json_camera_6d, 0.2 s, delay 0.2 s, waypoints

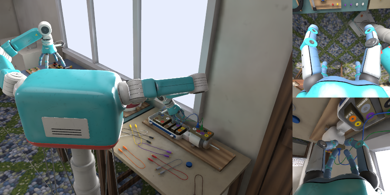R 216 142 1522, 54 75 38, 65 -66 39, 24, tips 0 -19 123, 20 0 124, 0 19 123, -19 0 124. L -566 -199 1465, -1 86 51, 100 4 -4, 126, tips 0 73 123, 73 0 123, 0 -73 123, -73 0 123. Base. Camera 1046, 2 -86 -50
{"right": {"position": [0.216, 0.142, 1.522], "rotation": [-0.538, -0.034, 0.842, 0.648, -0.655, 0.388], "gripper": 0.024, "thumb": [0.000, -0.019, 0.123], "index": [0.020, 0.000, 0.124], "middle": [0.000, 0.019, 0.123], "ring": [-0.019, 0.000, 0.124]}, "left": {"position": [-0.566, -0.199, 1.465], "rotation": [0.053, -0.505, 0.862, 0.998, 0.040, -0.038], "gripper": 0.126, "thumb": [0.000, 0.073, 0.123], "index": [0.073, 0.000, 0.123], "middle": [0.000, -0.073, 0.123], "ring": [-0.073, 0.000, 0.123]}, "base": [0.000, 0.000, 0.000]}

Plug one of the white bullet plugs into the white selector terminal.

{"right": {"position": [0.116, 0.156, 1.564], "rotation": [-0.407, -0.320, 0.855, 0.866, -0.434, 0.249], "gripper": 0.022, "thumb": [0.000, -0.017, 0.123], "index": [0.017, 0.000, 0.124], "middle": [0.000, 0.017, 0.124], "ring": [-0.017, 0.000, 0.124]}, "left": {"position": [-0.566, -0.199, 1.465], "rotation": [0.052, -0.499, 0.865, 0.999, 0.040, -0.038], "gripper": 0.126, "thumb": [0.000, 0.073, 0.123], "index": [0.073, 0.000, 0.123], "middle": [0.000, -0.073, 0.123], "ring": [-0.073, 0.000, 0.123]}, "base": [0.000, 0.000, 0.000]}
